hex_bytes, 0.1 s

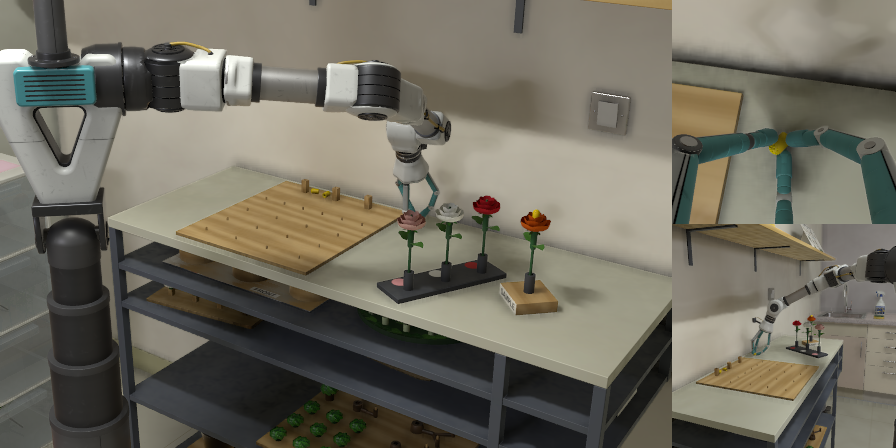R 210 899 2205, 16 91 39, 58 23 -78, 11, tips 0 -13 199, 8 5 198, -11 7 200. Base. Camera 927, 0 39 92, 100 -1 0

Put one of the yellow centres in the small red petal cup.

7F28197F78087C28DCFFF800800800800800800800800800800800800
